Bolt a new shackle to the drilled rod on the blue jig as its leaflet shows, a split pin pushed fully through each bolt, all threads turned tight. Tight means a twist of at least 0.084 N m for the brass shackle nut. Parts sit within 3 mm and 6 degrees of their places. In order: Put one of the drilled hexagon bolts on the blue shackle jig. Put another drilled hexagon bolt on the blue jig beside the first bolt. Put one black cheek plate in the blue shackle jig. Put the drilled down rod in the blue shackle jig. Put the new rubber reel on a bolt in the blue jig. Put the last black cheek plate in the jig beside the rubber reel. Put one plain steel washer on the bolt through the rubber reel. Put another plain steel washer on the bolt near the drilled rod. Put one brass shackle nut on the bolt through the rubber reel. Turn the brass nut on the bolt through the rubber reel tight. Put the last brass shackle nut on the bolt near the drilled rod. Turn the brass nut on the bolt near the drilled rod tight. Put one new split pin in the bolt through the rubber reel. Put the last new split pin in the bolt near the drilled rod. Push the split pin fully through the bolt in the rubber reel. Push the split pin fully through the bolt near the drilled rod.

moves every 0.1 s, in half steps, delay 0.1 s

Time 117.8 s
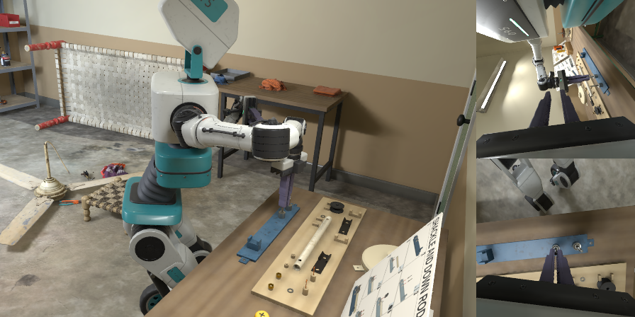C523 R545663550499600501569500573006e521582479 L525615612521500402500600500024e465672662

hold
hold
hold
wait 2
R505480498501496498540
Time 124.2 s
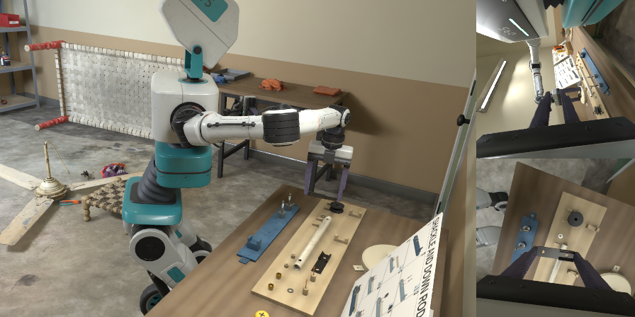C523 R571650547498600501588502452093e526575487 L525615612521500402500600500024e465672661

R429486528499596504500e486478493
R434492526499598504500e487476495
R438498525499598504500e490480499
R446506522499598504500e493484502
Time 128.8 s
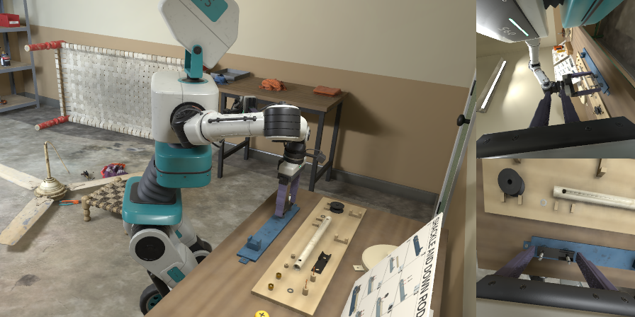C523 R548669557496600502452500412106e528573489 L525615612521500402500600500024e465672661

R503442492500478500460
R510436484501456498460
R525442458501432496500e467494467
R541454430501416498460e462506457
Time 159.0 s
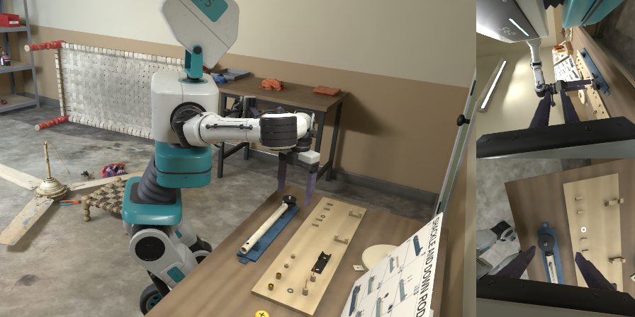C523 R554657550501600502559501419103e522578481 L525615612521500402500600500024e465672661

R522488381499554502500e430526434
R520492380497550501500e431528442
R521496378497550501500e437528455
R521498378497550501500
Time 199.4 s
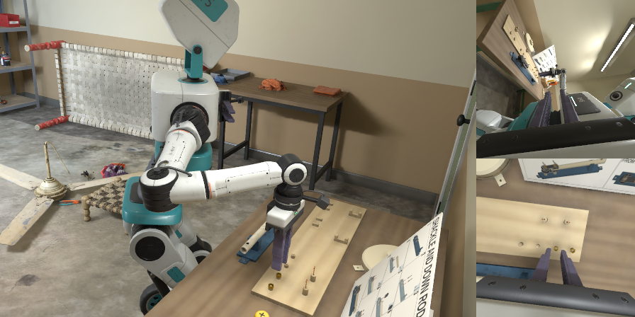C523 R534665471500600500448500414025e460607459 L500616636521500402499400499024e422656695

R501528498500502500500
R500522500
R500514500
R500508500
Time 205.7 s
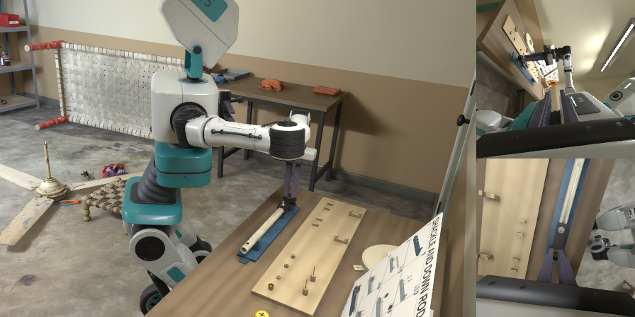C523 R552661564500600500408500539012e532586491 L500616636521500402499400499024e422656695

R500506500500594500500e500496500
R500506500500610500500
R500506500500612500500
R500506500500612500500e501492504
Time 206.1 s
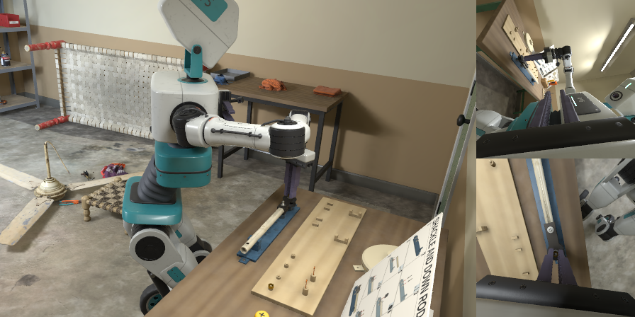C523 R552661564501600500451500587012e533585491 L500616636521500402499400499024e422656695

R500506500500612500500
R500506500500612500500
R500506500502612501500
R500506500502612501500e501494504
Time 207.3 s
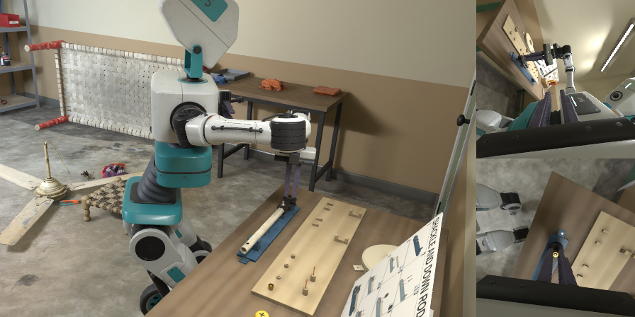C523 R552661564500600500591500458012e533581493 L500616636521500402499400499024e422656695

R501504498500612500500
R501504498500614500500
R500504500500614500500e499492502
R500504500500612500500
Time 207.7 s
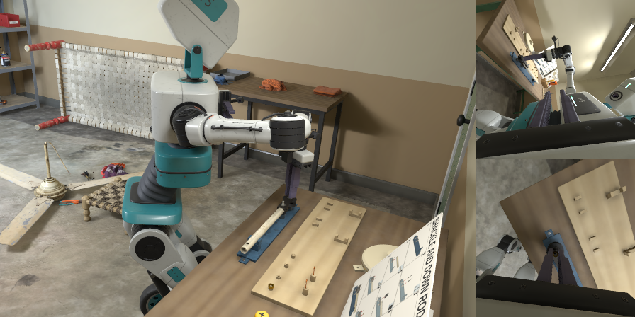C523 R552661564500600500529500404012e532580493 L500616636521500402499400500024e422656695

R500504500500610500500
R501504498500612500500e499490504
R501504498500612500500
R500504500500612500500
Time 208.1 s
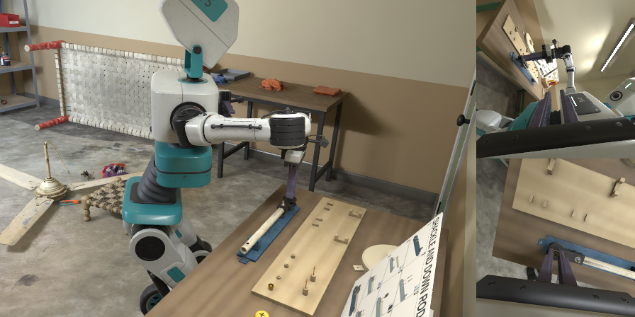C523 R552661564500600501448500415012e532578493 L500616636521500402499400500024e422656695

R500506500499612502500
R498506499500612500500e499490504
R498504499500606500500
R500504500500566500500
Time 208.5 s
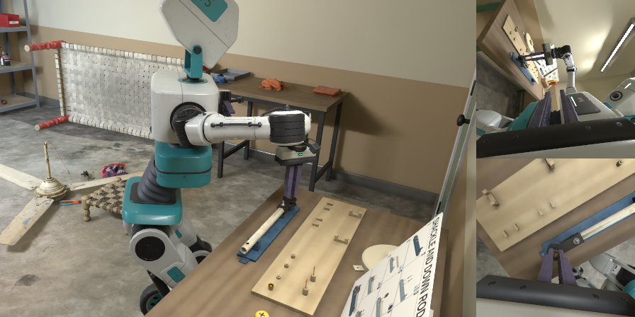C523 R552661564501600501402501481012e532577493 L500616636521500402499400500024e422656695

R500504500499524502500
hold
hold
R500502500500500500510
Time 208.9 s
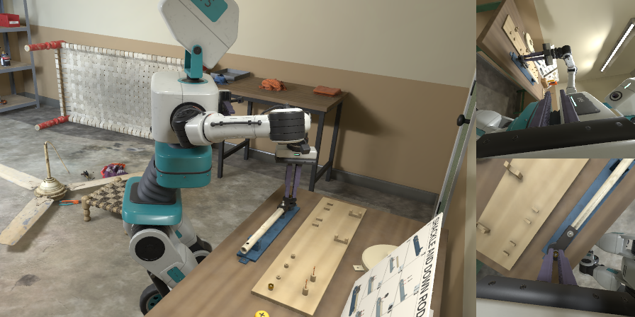C523 R552661564500600500400500500012e532576493 L500616636521500402499400499024e422656695

R500500500500500500509
hold
R500500500500492500500
R500498500500452500500
R500498500500410500500
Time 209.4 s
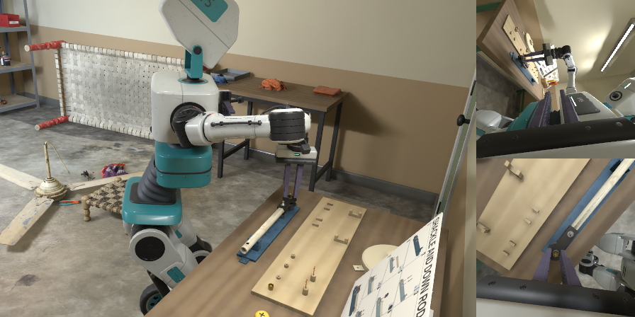C523 R552661564500600500400500493021e532577493 L500616636521500402499400500024e422656695

R500500500502390501500e501506498
R500500500502386501500
R500500500500384500500
R500500500501384498500
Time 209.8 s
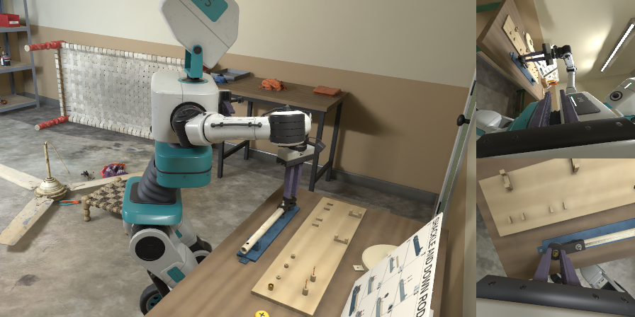C523 R552661564499600501438500422021e532579493 L500616636521500402499400499024e422656695

R499500502501386498500e501506498
R498500499500386500500
R500500500500384500500e501500503
R502500501500386500500
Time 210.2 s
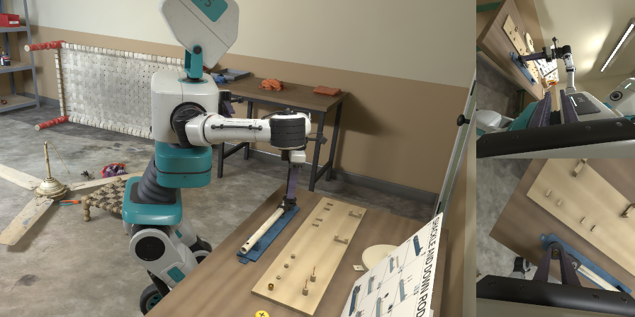C523 R552661564499600500520500402021e532580493 L500616636521500402499400500024e422656695

R500500500500386500500
R500500500500386500500
R500500500500386500500
R500500500500386500500e500502500
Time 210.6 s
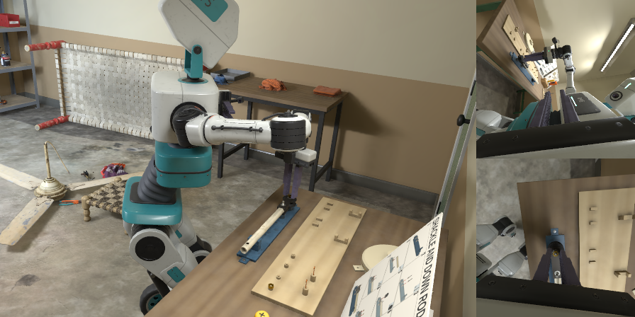C523 R552661564500600499588500452021e533582493 L500616636521500402499400499024e422656695

R500500500502384501500
R500500500500384500500
R500502500500386500500
R500500500500386500500e500502500
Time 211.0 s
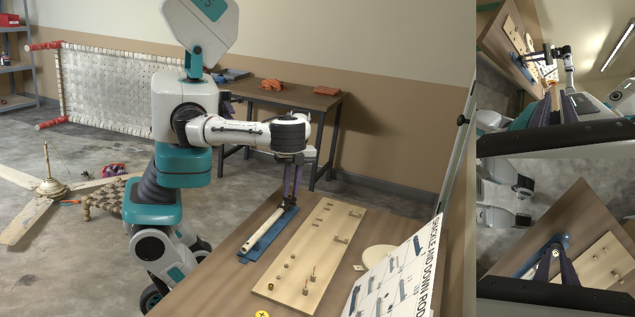C523 R552661564501600500593500537021e533584492 L500616636521500402499400499024e422656695

R501500498500386500500
R500500500500386500500
R500500500500386500500e500502500
R500500500500384500500
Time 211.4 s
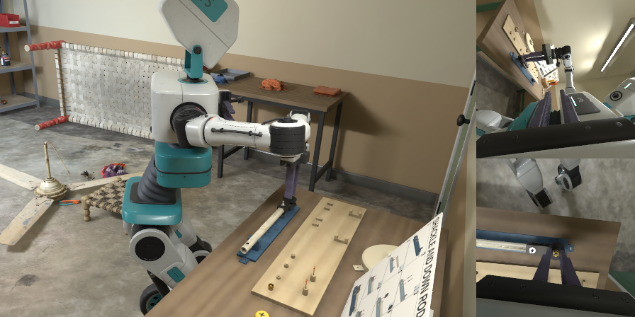C523 R552661564501600500532500595021e532584492 L500616636521500402499400499024e422656695

R500500500500384500500
R500500500500394500479
R500500500498434499500
hold
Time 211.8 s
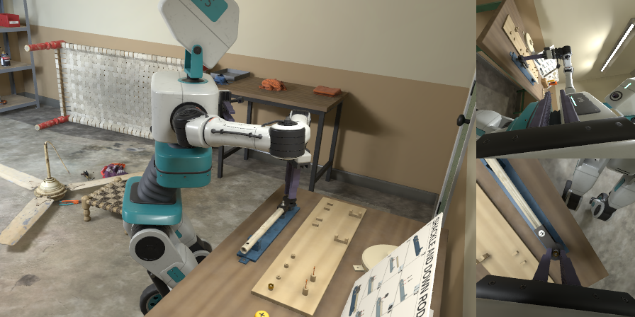C523 R552661564500600501454500589021e533586491 L500616636521500402499400499024e422656695

R500500500500496500500
hold
hold
hold
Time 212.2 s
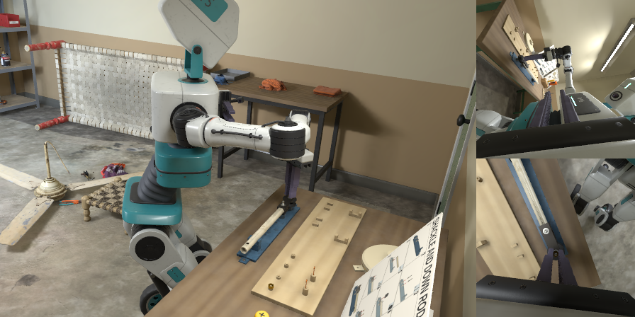C523 R552661564501600500450500586012e533586491 L500616636521500402499400499024e422656695

hold
R500500500500510500500
R500502500500550500500e499490502
R500504500500592500500
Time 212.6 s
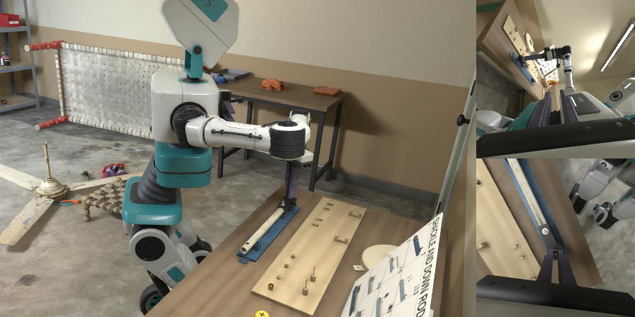C523 R552661564501600500465500594012e533585491 L500616636521500402499400499024e422656695

R500504500500610500500
R500504500500614500500
R500504500500616500500e501496503
R500504500500616500500
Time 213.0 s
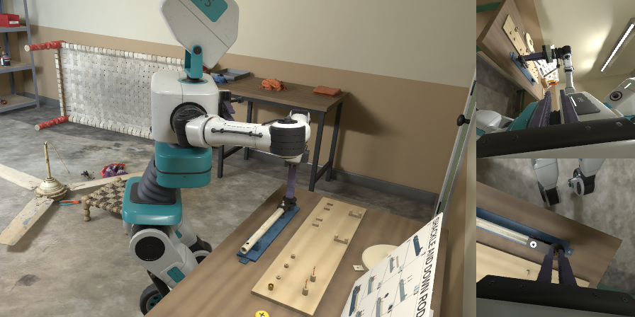C523 R552661564501600500548500588012e533584492 L500616636521500402499400499024e422656695

R500504500500616500500e499490502
R500504500500616500500
R500504500500614500500
R501504498500614500500
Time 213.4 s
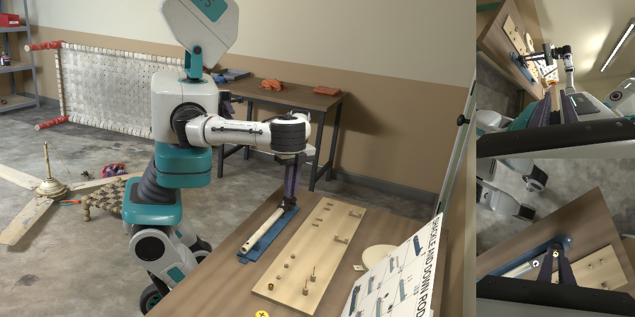C523 R552661564500600499598500520012e533583493 L500616636521500402499400500024e422656695

R501504498500616500500e499492502
R501504498500616500500
R501504498500616500500
R501504498500616500500
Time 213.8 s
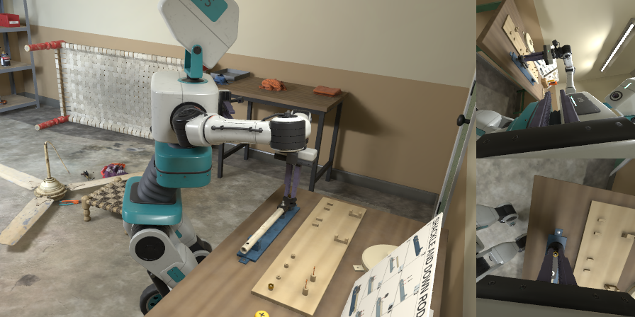C523 R552661564500600500578501437012e532582492 L500616636521500402499400499024e422656695

R500504500498614499500e501490504
R500504500498614499500
R498504499500616500500
R499504497500616500500
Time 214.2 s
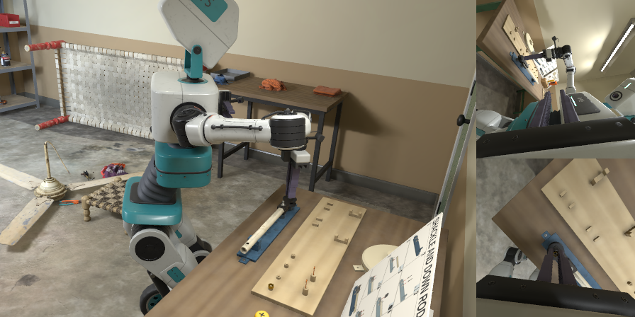C523 R552661564500600500501500400012e532580493 L500616636521500402499400500024e422656695

R499504497499616502500e499492502
R500504500499616502500
R500504500499614502500
R498504499499614502500
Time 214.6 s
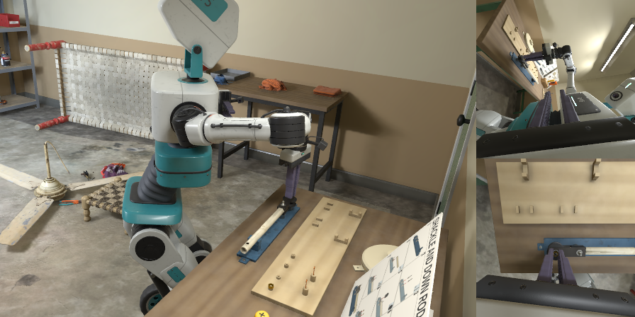C523 R552661564500600501424500435012e532579493 L500616636521500402499400499024e422656695

R498504499500616500500e499490504
R498504499500608500500
R500504500499566502500
R500504500499522502500
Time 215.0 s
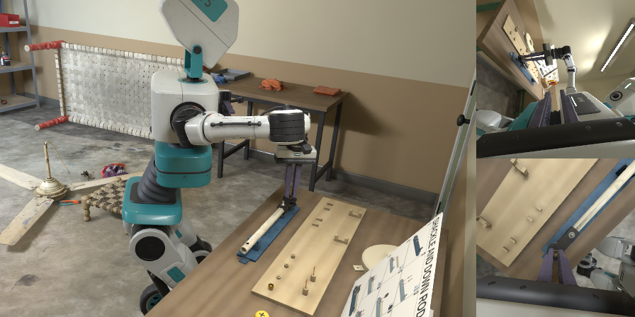C523 R552661564500600501400500501012e532577493 L500616636521500402499400500024e422656695

hold
R498504499500500500500
hold
hold
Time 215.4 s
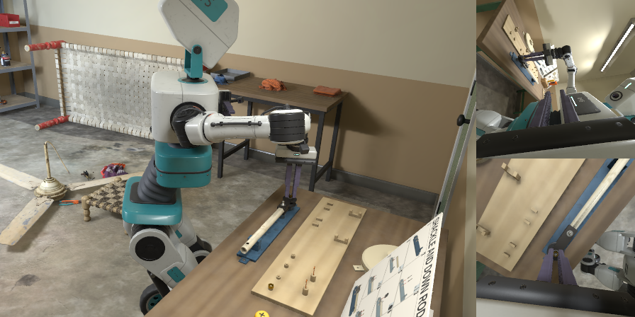C523 R552661564501600501400501503012e532577493 L500616636521500402499400499024e422656695

R500502500500498500510
R500500500500498500509
hold
R500500500499492502500
R500500500499452502500
R500500500500408500500e501506498
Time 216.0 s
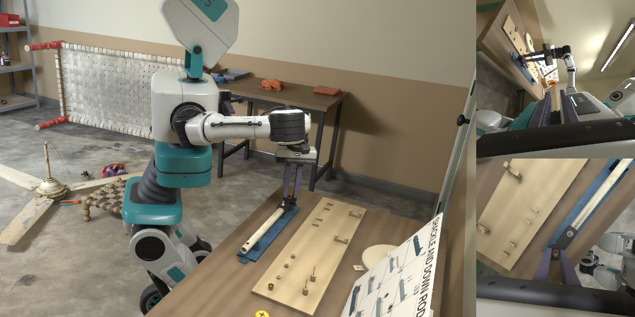C523 R552661564500600500401500488021e532578493 L500616636521500402499400499024e422656695

R500500500501388498500
R500500500500386500500e501504498
R500502500500386500500
R500500500500384500500
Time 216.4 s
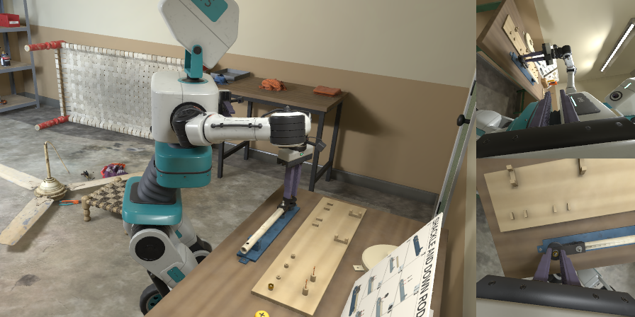C523 R552661564500600500444500417021e532579493 L500616636521500402499400499024e422656695

R500500500500384500500
R500500500500386500500e501504498
R500500500500386500500
R500500500500386500500
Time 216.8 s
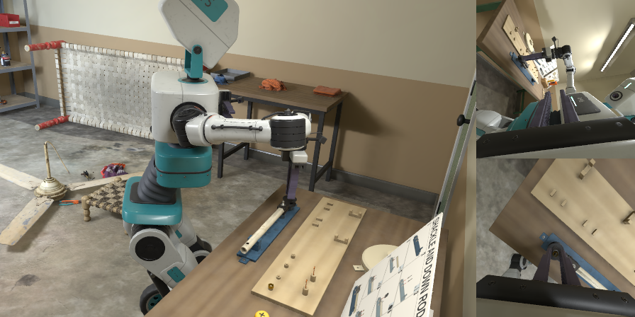C523 R552661564500600500528500404021e533581493 L500616636521500402499400499024e422656695

R500500500502386501500e499504497
R500500500502386501500
R500500500500384500500
R500500500500384500500
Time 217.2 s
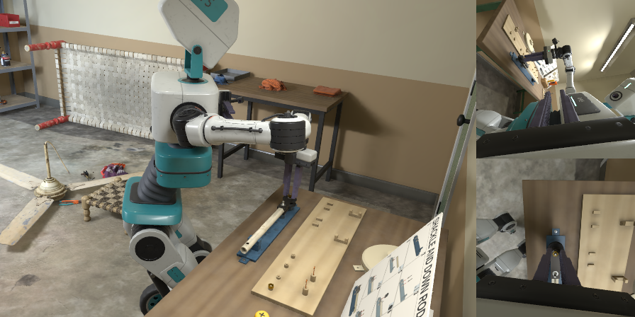C523 R552661564500600500592500460021e533582492 L500616636521500402499400500024e422656695

R500500500500386500500e500502500
R500500500500386500500
R499500502500386500500
R500500500500386500500e499504496
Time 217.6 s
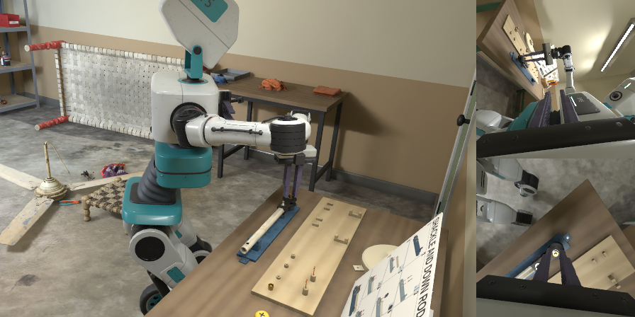C523 R552661564500600500590500544021e533584492 L500616636521500402499400500024e422656695

R500502500500384500500
R500500500500384500500
R500500500500386500500e499504497
R500500500500386500500
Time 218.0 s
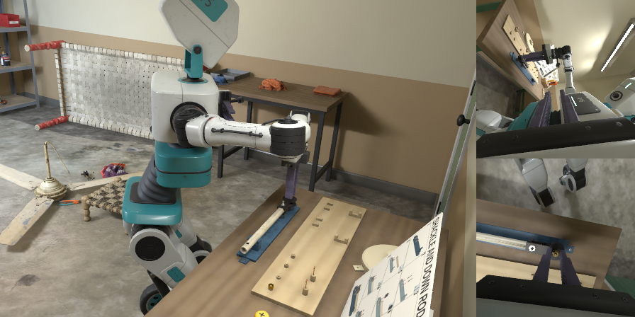C523 R552661564501600500523500597021e533585492 L500616636521500402499400500024e422656695

R500500500500386500500
R501500498500394500479e500502500
R500500500500434500500
R500500500500476500500
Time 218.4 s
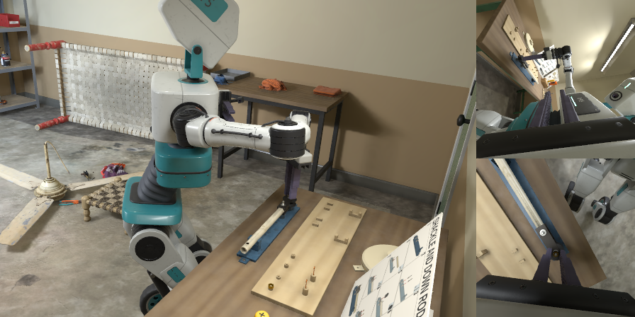C523 R552661564500600501454500589021e533585491 L500616636521500402499400499024e422656695

hold
hold
hold
R500500500500510500500
R500502500500550500500
